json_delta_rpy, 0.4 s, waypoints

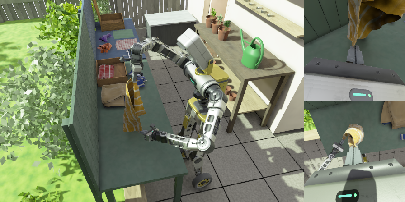R 495 -65 1308, 17 -5 -98, -8 -100 4, 2. L 503 42 917, 53 -78 -34, -85 -48 -22, 2. Base. Camera 747 1034 2112, -24 -71 -66, -94 34 -3

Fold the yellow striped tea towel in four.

{"right": {"position": {"x": -6.5, "y": 1.1, "z": -0.9}, "rotation": {"roll": -1.6, "pitch": 0.5, "yaw": 8.8}, "grip": 0.00}, "left": {"position": {"x": -10.8, "y": 17.7, "z": 16.1}, "rotation": {"roll": -3.3, "pitch": 5.7, "yaw": 11.9}, "grip": 0.00}}
